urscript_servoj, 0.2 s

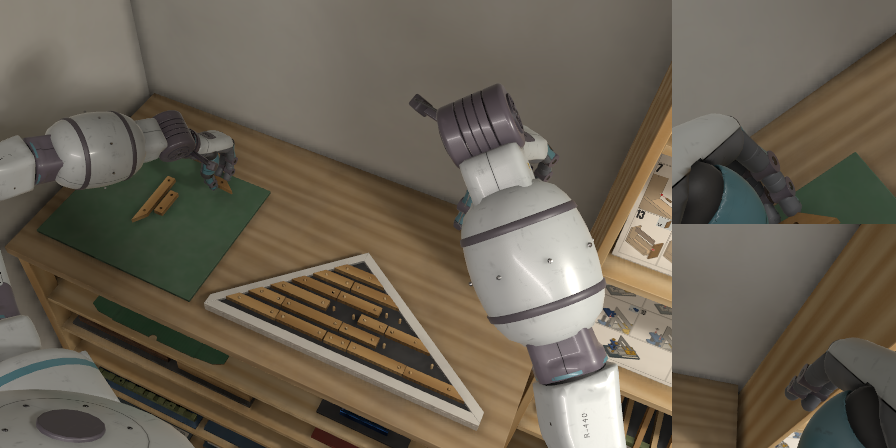R joints 108 16 -60 88 60 -108 60, 716 60 569, 0 0 -100, 100 0 0, 119, tips 21 -14 152, 30 130 154, 6 130 155. L joints 82 84 -91 84 67 -39 37, 624 747 70, -1 1 -100, -92 -40 1, 18, tips 21 -37 153, 34 -76 155, 9 -77 155. Torso joints 554. Base. Camera 54 -342 1391, 41 48 -78, 78 -62 3
servoj([1.8916, 0.2800, -1.0489, 1.5336, 1.0502, -1.8773, 1.0437]) # right
rq_move(0) # right
set_thumb([0.021, -0.014, 0.152]) # right
set_index([0.030, 0.130, 0.154]) # right
set_middle([0.006, 0.130, 0.155]) # right
servoj([1.4317, 1.4689, -1.5909, 1.4704, 1.1724, -0.6818, 0.6488]) # left
rq_move(216) # left
set_thumb([0.021, -0.037, 0.153]) # left
set_index([0.034, -0.076, 0.155]) # left
set_middle([0.009, -0.077, 0.155]) # left
set_torso([0.554])
set_base([0.000, 0.000, 0.0000])

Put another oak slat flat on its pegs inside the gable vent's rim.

servoj([1.8910, 0.2803, -1.0491, 1.5328, 1.0498, -1.8761, 1.0428]) # right
servoj([1.4308, 1.4567, -1.5637, 1.5685, 1.0727, -0.7555, 0.7792]) # left
rq_move(248) # left
set_thumb([0.021, -0.043, 0.153]) # left
set_index([0.033, -0.072, 0.154]) # left
set_middle([0.009, -0.074, 0.154]) # left
set_base([0.000, 0.000, -0.0001])
